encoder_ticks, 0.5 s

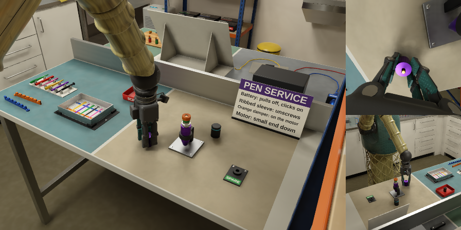R joints 133 3 11 97 -15 -38 51, 778 -145 29, -1 1 -100, -55 -84 0, 30. Torso joints 604. Base. Camera 193 -623 632, 69 45 -56, 55 -84 1
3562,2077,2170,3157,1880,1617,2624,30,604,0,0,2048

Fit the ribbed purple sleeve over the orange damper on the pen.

3576,2086,2178,3156,1868,1599,2592,25,604,0,0,2048
